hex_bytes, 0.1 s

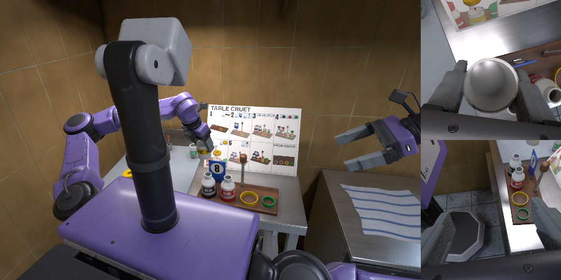R 321 308 476, -81 53 25, 24 -10 97, 94. L -39 455 778, 27 91 32, 76 0 -65, 57. Base. Camera 648, -2 48 87, 100 3 0

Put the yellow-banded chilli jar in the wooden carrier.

80080080080080080000080C9348067E77FF846806800800800
